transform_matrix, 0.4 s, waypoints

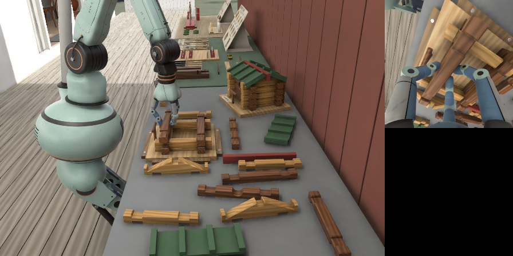R 181 -283 85, -2 1 -100, 90 -43 -3, 24, tips 0 -27 147, 12 10 144, -15 10 144. Base. Camera -182 -1366 604, 35 83 -43, 91 -40 -5
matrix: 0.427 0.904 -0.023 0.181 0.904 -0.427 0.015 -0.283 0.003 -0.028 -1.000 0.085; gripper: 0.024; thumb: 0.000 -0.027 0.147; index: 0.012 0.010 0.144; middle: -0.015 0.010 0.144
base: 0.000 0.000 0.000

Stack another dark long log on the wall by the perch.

matrix: 0.419 0.906 -0.056 0.184 0.908 -0.420 0.000 -0.281 -0.023 -0.051 -0.998 0.065; gripper: 0.010; thumb: 0.000 -0.017 0.143; index: 0.010 0.003 0.142; middle: -0.013 0.005 0.143
